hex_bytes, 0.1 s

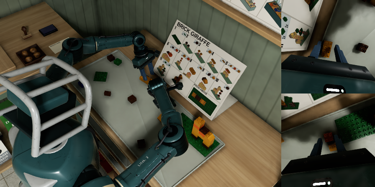R 119 1084 824, 28 94 18, 54 0 -84, 40. L 32 1083 1029, 25 94 -23, -66 0 -75, 43. Base. Camera 1140, -1 77 64, 100 1 0

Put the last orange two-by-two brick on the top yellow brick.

8027FC803800800800A398008008008008008009AF800800800
